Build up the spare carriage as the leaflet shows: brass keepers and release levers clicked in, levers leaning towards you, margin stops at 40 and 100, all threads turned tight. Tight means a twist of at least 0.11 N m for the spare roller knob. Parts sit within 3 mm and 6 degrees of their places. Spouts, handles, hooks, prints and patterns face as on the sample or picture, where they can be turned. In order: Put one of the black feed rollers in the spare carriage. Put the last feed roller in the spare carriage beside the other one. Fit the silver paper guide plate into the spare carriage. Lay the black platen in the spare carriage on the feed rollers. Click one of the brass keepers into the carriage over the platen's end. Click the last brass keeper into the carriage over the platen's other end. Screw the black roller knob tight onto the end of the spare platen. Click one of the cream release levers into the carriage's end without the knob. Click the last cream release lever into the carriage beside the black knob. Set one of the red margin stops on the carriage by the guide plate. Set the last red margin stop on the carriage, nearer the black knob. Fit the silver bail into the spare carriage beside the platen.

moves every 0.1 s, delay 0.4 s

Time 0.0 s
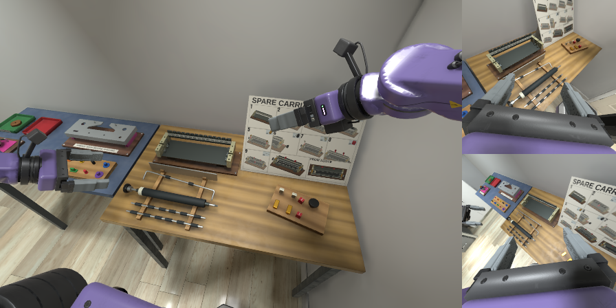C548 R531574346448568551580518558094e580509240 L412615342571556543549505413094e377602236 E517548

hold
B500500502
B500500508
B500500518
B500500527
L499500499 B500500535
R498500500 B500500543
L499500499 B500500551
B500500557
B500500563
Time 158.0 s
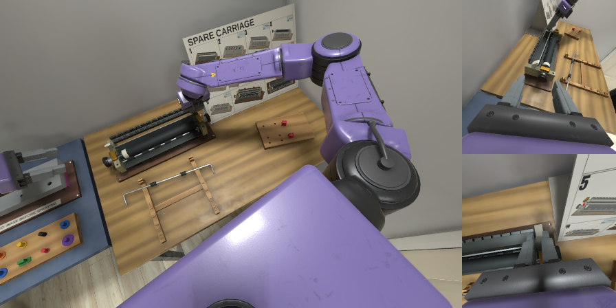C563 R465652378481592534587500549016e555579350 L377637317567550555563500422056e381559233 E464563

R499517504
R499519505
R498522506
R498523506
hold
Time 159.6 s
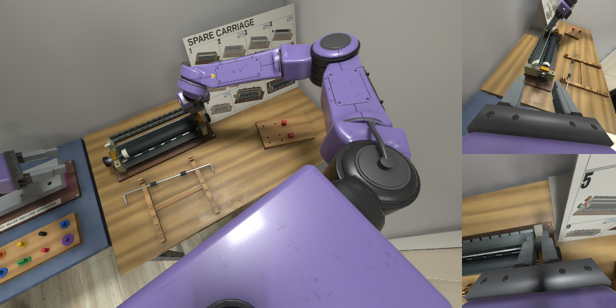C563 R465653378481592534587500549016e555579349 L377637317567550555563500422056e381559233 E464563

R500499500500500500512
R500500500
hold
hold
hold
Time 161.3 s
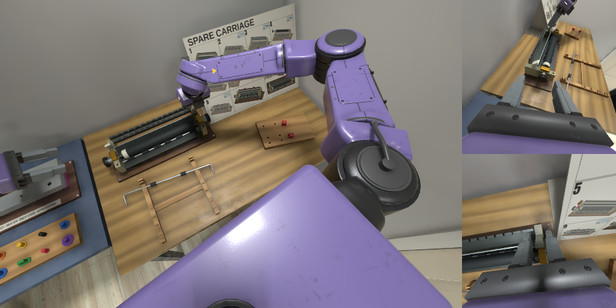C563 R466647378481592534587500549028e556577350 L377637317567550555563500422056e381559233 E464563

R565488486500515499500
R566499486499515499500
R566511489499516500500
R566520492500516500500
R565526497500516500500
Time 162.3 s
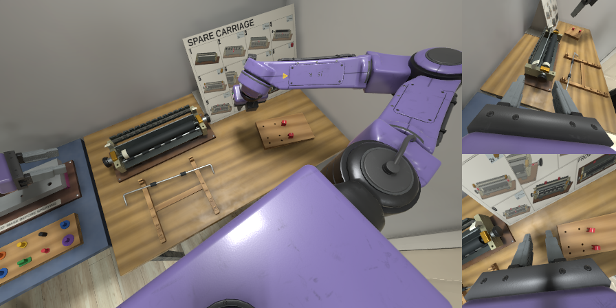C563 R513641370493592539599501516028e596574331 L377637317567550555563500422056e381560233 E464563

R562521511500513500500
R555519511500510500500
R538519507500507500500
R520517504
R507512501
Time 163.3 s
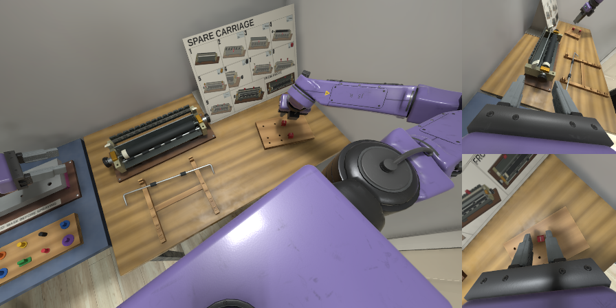C563 R553659376505592539599500487028e612576308 L377637317567550555563500422056e381559233 E464563

hold
R500506500
R500512500
R500520500
R500524500
R500523500
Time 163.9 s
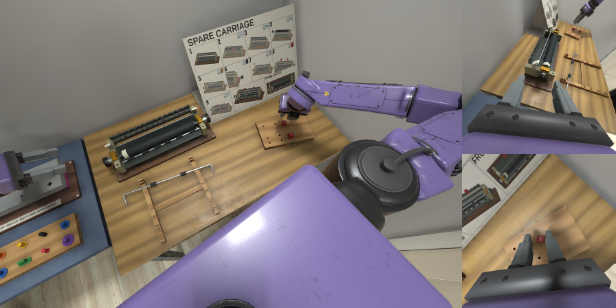C563 R553659376505592539599500487028e612576308 L377637317567550555563500422056e381559233 E464563

R500518500
hold
R500504500
hold
hold
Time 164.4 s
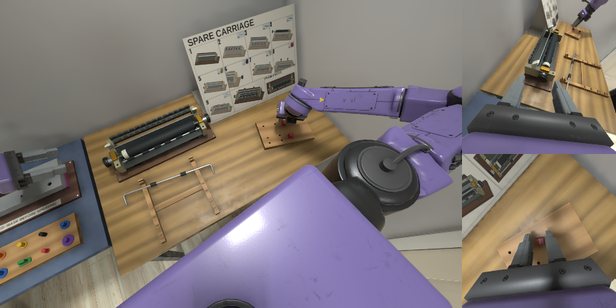C563 R553667376505592539599500487028e610576312 L377637317567550555563500422056e381559233 E464563

hold
R500500500500501500472
hold
hold
hold
R500496500
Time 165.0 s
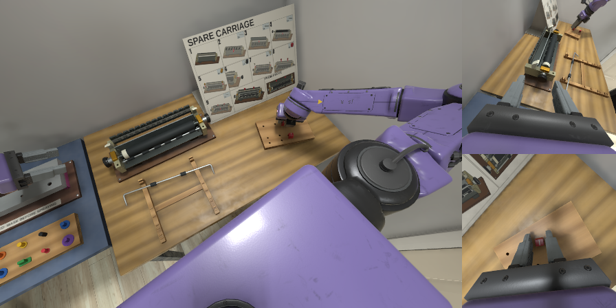C563 R553669376505592539599500487028e610576313 L377637317567550555563500422056e381559233 E464563

R500489500
R500483500
R500481499
R500485499
hold
R500496500
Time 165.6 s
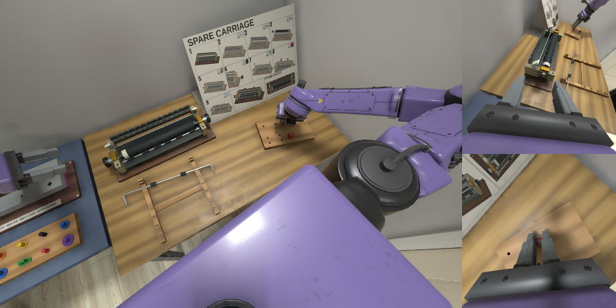C563 R553667376505592539599500486016e610576313 L377637317567550555563500422056e381559233 E464563

hold
hold
R500500500
R498499500
R491496501
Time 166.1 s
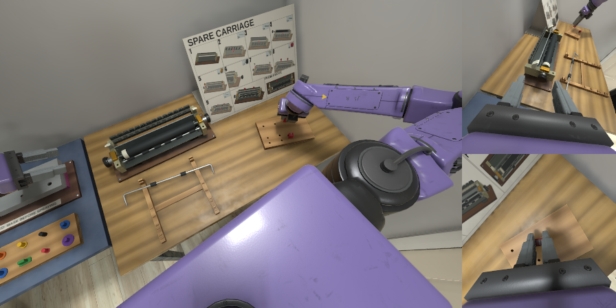C563 R553662376505592539599500486016e611576310 L377637317567550555563500422056e381559233 E464563

R480491501
R462486502
R445484502500499500500
R434483502500498500500
R429483501500496500500
R428482500500493500500e457498545
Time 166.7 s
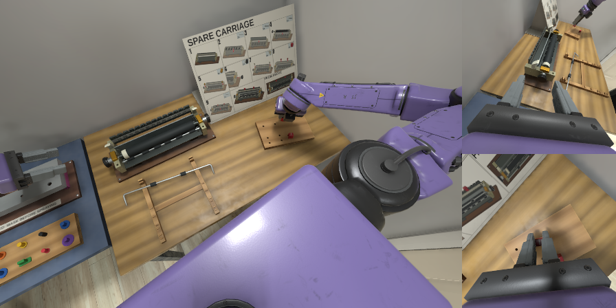C563 R549661376505592539599500486016e610576312 L377637317567550555563500422056e381559233 E464563

R428483499500490500500e454499541
R428483497500489500500
R427483496500488500500
R427482494500488501500
R427481491500488501500
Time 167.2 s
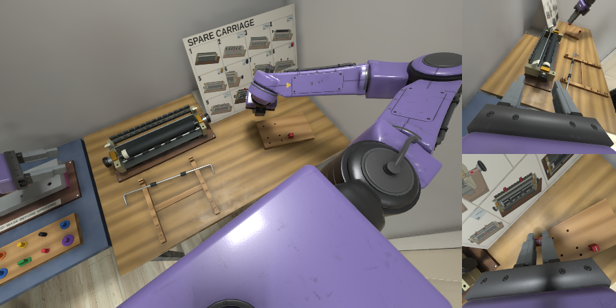C563 R522653377504592539600500491016e597575329 L377637317567550555563500422056e381559233 E464563

R429481488500488501500
R430482485500488500500
R430483482500487500500
R430484480500488500500e443498511
R430487478500488501500
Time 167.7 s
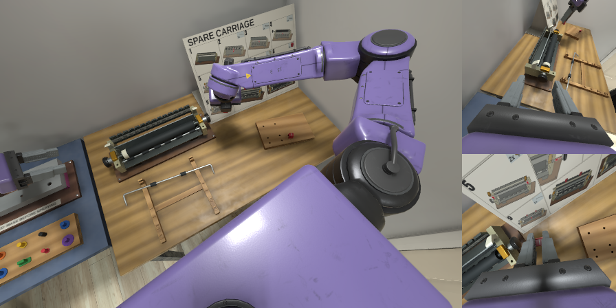C563 R491646375497592539600500508016e576574344 L377637317567550555563500422056e381559233 E464563

R430490477500488501500
R429494478500488501500
R428497480500488501500
R428501483500488501500
R428504485500488501500
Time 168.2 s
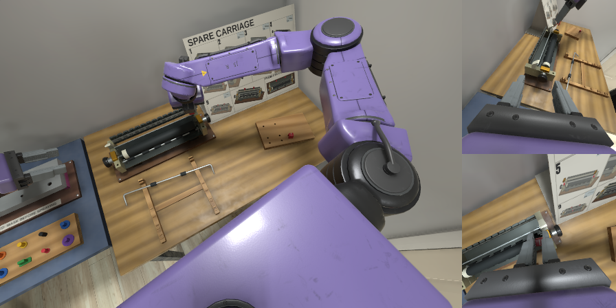C563 R462640367491592538597500525016e552572350 L377637317567550555563500422056e381559233 E464563

R430507488501488501500
R434509490501490501500
R447510493501493501500
R462510496500496501500
R480511499
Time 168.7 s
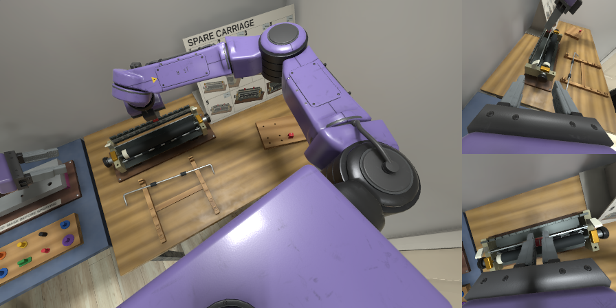C563 R432640360484592535591500541016e526573347 L377637317567550555563500422056e381559233 E464563

R492512500
R499509501
hold
hold
hold
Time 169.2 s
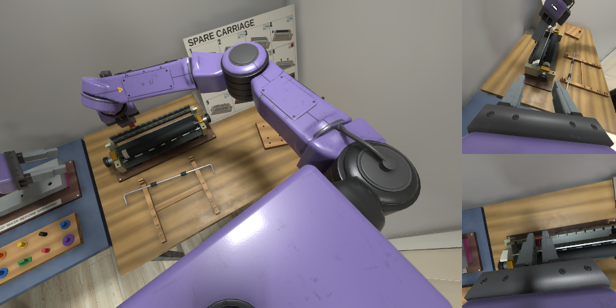C563 R414644357481592534587500549016e508578339 L377637317567550555563500422056e381559233 E464563

hold
hold
hold
R501501500
R501502500
R501506500
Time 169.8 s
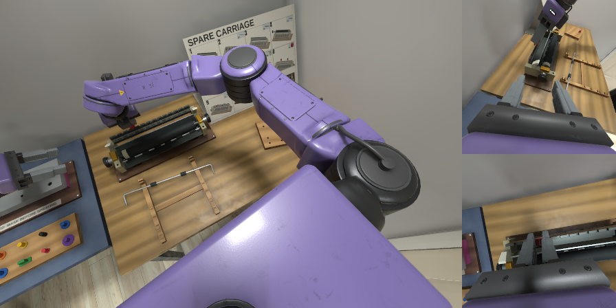C563 R414646357481592534587500549016e507579338 L377637317567550555563500422056e381560233 E464563

R500508500
R500507500
hold
hold
R500507501
R500512502500500499500
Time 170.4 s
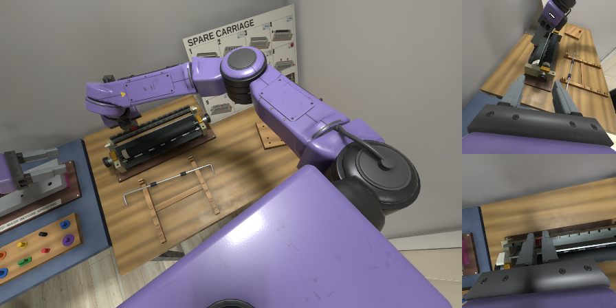C563 R414648357481592534587500549016e507580338 L377637317567550555563500422056e381560233 E464563

R499517502
R499518502
R499515502
hold
hold
hold
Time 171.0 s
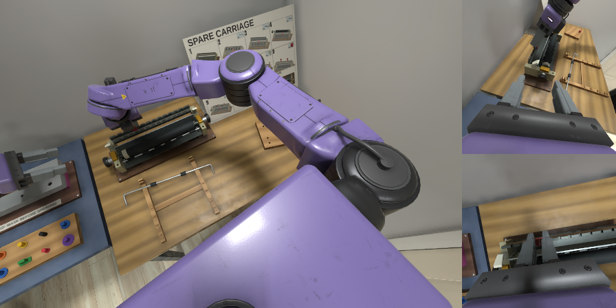C563 R414650358481592534587500549016e506581338 L377637317567550555563500422056e380560234 E464563

hold
R500508501
R500502500
R500501500
hold
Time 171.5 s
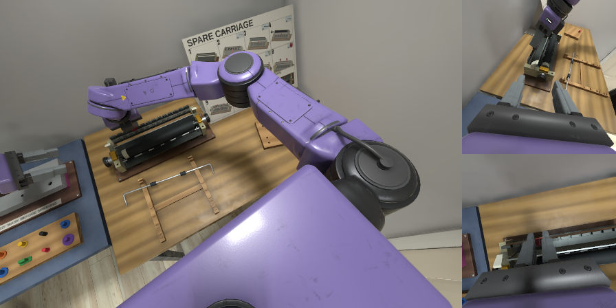C563 R413650358481592535587500549016e505581338 L377637318567550555563501422056e380560234 E464563

hold
hold
hold
hold
R500500500500500500511
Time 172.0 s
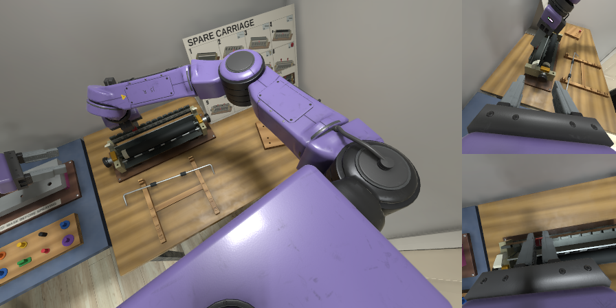C563 R414650357481592534587500549016e506581338 L377637317567550555563500422056e381559233 E464563

hold
hold
hold
hold
hold
R501491500
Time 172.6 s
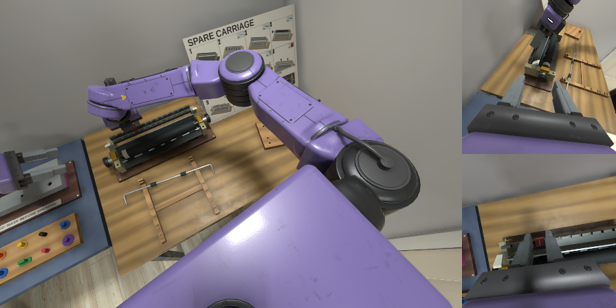C563 R414650357481592534587500549027e506581338 L377637317567550555563500422056e381559233 E464563

R506483501500500500497
R524481504500498500500
R544485508500495500500
R561490510500490500500
R569493511500486500500
R572496511499483500500e582496521
R572497510499482500500e583498513
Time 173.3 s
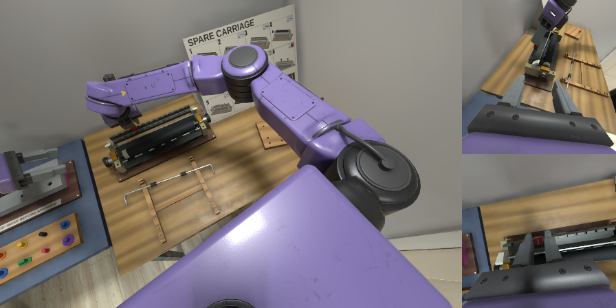C563 R416646358481592534587500549024e509578340 L377637317567550555563500422056e381560233 E464563

R572498509499481500500e582499505
R572499508500481499500e581498497
R573501507500481499500
R573502507500481499500
R573504505500482500500
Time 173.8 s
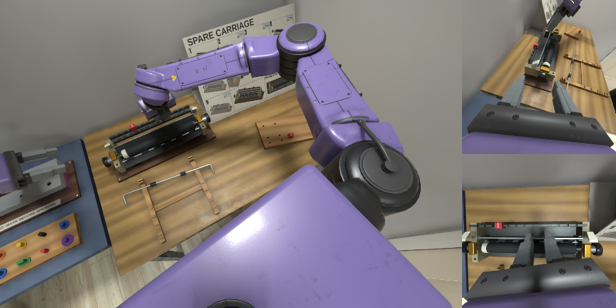C563 R443642362474592530576500565024e539574350 L377636317567550554563500422056e381559233 E464563

R572506503500482500500
R572507501499481500500
R572509500499481499500
R573510498500481499500
R573512496500481500500
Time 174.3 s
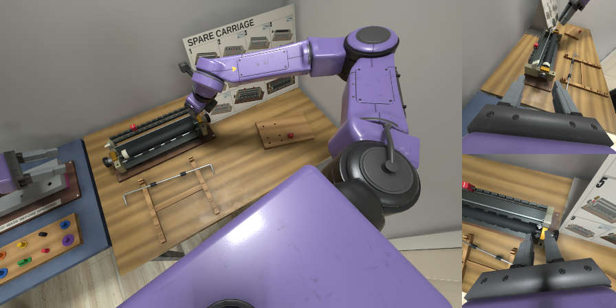C563 R473643365468592523556500583024e572574346 L377637317567550555563500422056e381559233 E464563

R572513494500481500500
R572513493500482500500
R572514492500482499500
R572514492500482499500
R572515492499481499500e522495457
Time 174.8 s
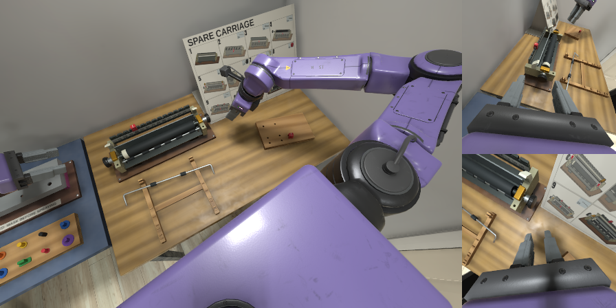C563 R503646365463592513532500595024e599575328 L377637317567550555563500422056e381559233 E464563

R572515492499482500500
R570514492499484500500
R563514493500488500500
R545516494
R525517496500496499500
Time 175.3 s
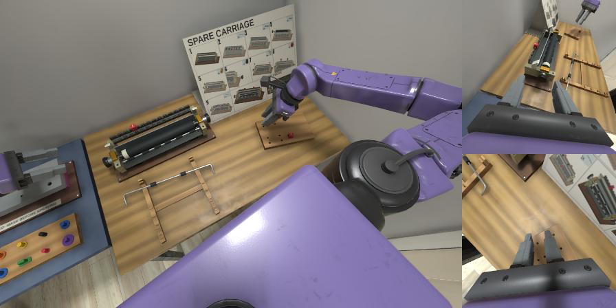C563 R532652362461592503507499600024e613575307 L377637317567550555563500422056e381559233 E464563

R510513499
hold
R500502500
hold
hold
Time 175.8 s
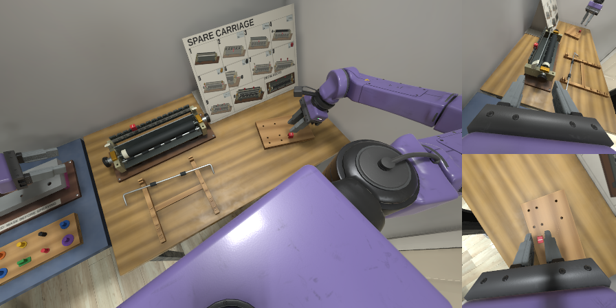C563 R555658359461592497491500600024e617573296 L377636317567550555563500422056e380559233 E464563

hold
hold
R500506500500502500500
R500512500500503500500
R499520500500504500500
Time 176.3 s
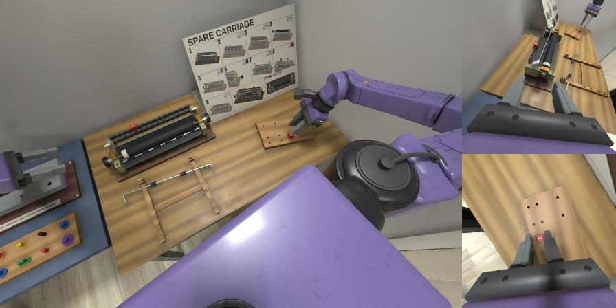C563 R556660359461592496490500599024e617574296 L377637317567550555563500422056e381559233 E464563

R499524500
R500523500
R500517500
R500510499
hold
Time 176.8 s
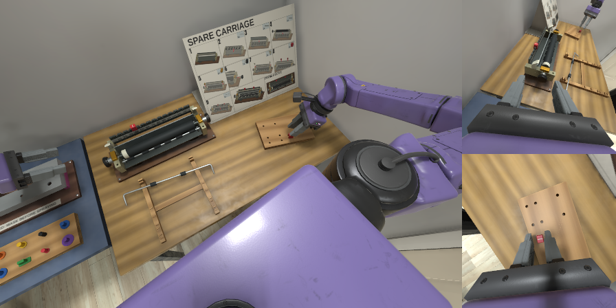C563 R556664359461592497493500600024e616574297 L377637317567550555563500422056e381559233 E464563

hold
R500500500
R500500500500500500476
hold
hold
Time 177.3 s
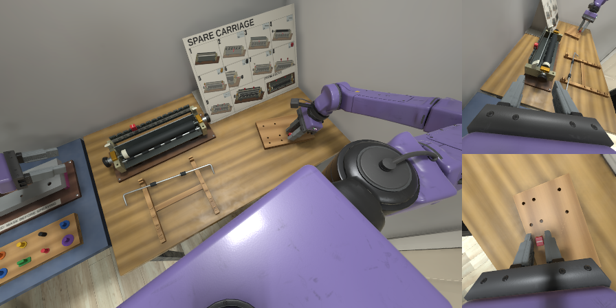C563 R556670359461592498494500600024e616575300 L377637317567550555563500422056e381559233 E464563

hold
R500498500
R500492500
R500486500
R501482500
R501483500
R500488500
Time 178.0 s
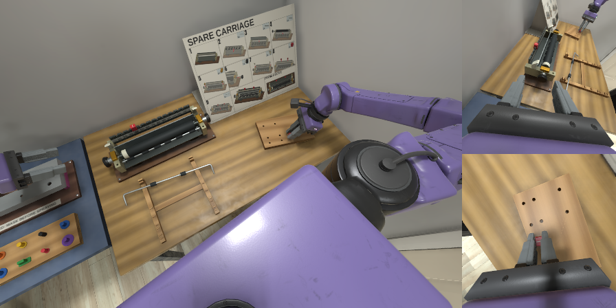C563 R556670359461592498494500600014e616575300 L377637317567550555563500422056e381559233 E464563

hold
hold
hold
R493496502
R483491504
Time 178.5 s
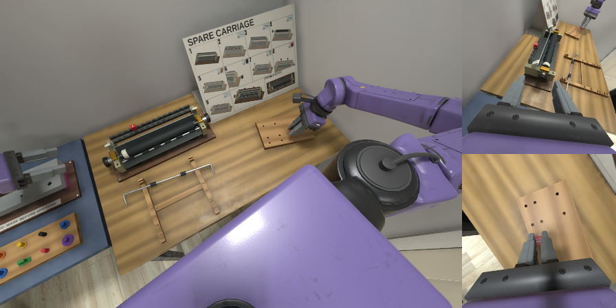C563 R556663359461592498494500600014e616575297 L377637317567550555563500422056e381559233 E464563

R466486508
R451483511
R440482514500498500500
R436482514500496501500
R435481513500494501500
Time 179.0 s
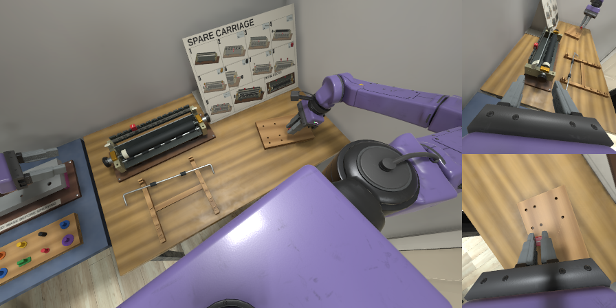C563 R553661360461592498494500600014e616575298 L377637317567550555563500422056e381559233 E464563

R435481512500492501500
R435480510501491500500
R435479509501491500500
R435478506501491500500
R435478504500491501500
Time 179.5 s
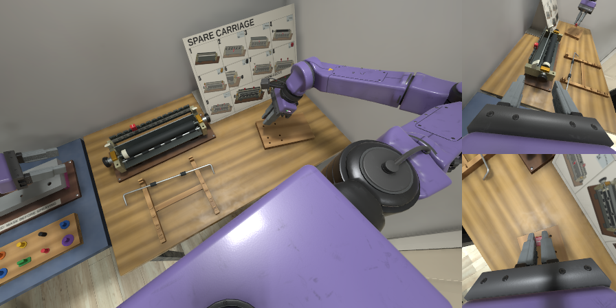C563 R528654365461592495489501599014e610576313 L377637317567550555563500422056e381559233 E464563

R435479502500491501500e455496537 Le500500500
R435480500500491500500e452497534
R434483499500491500500
R433487498500491500500
R432491499500491501500
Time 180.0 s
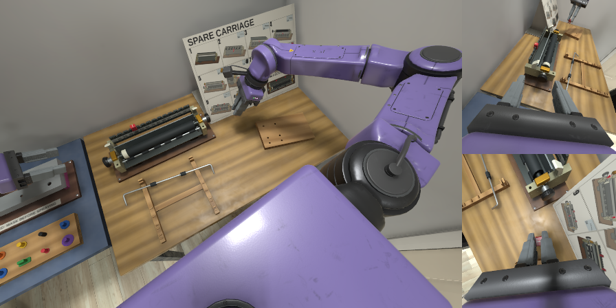C563 R501646369462592491476500597014e594574332 L377637317567550555563500422056e381559233 E464563

R431495499501491501500
R431500501501491501500
R432503502501491501500
R436506503500492501500
R441509503500493501500
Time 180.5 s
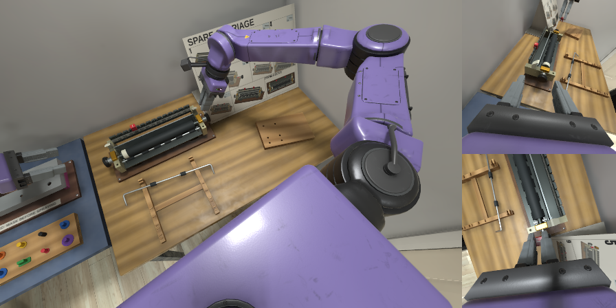C563 R473640369464592485463501593014e572573346 L377637317567550555563500422056e381559233 E464563

R455511502
R470512502501498500500
R485512502
R495511502
R500508501
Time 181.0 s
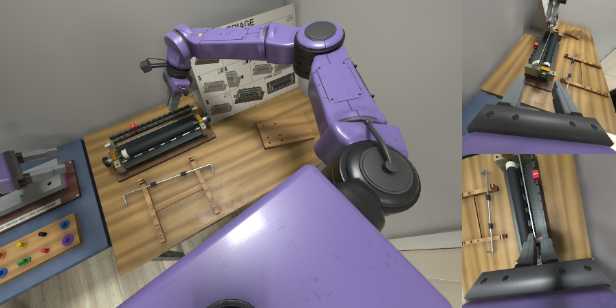C563 R446641369466592481452501588014e544574350 L377637317567550555563500422056e381559233 E464563

R501505500
hold
hold
hold
hold
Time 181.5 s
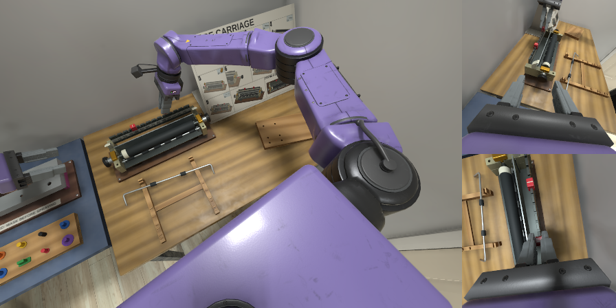C563 R441646370466592481452500587014e535577349 L377637317567550555563500422056e381559233 E464563

hold
R500501500
R500502500
R499506500
R500508500
R500507500
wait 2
R499507499
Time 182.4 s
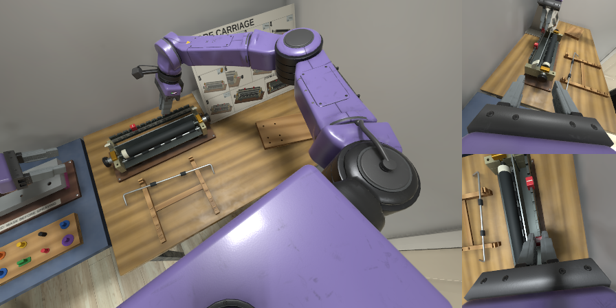C563 R441647370466592481452500587014e535577349 L377637317567550555563500422056e381559233 E464563

R499512499
R498517499
R498518499
R498515499500499499500
hold
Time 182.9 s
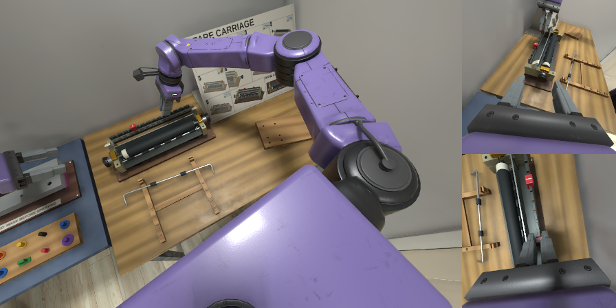C563 R440649370466592481452500587014e535578349 L377636317567550555563500422056e381559233 E464563

hold
hold
hold
R499508499
R500502500500500500500
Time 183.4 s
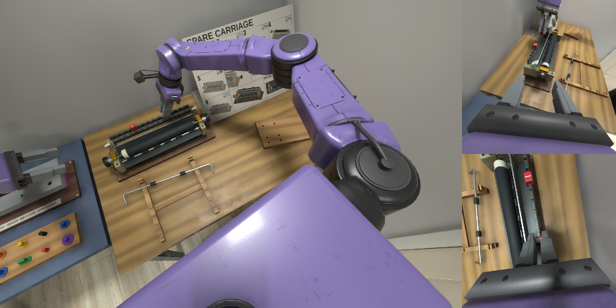C563 R439650371466592482452499587014e533579350 L377636318567550555563501422056e380559234 E464563

R500501500
R500500500
hold
hold
hold
R500500500500500500510
